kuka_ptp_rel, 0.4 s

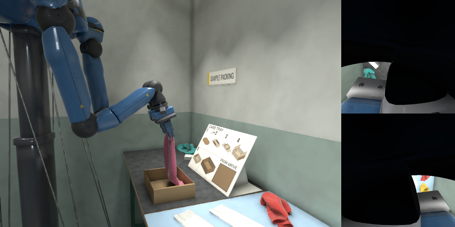R joints -27 6 115 -6 -102 -75, 482 -33 275, 34 7 -94, 92 17 35, 3. L joints -28 4 118 -13 -106 -56, 464 64 276, 34 6 -94, -92 -18 -34, 3. Torso joints 841. Base. Camera 374 -955 462, 11 99 -10, 99 -12 -1

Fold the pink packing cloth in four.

R: PTP_REL {A1 -0.52, A2 1.28, A3 4.63, A4 -2.69, A5 2.26, A6 -0.85}
R: GRIP(3.5)
L: PTP_REL {A1 -0.93, A2 1.35, A3 4.41, A4 -5.59, A5 1.62, A6 -2.21}
L: GRIP(3.2)
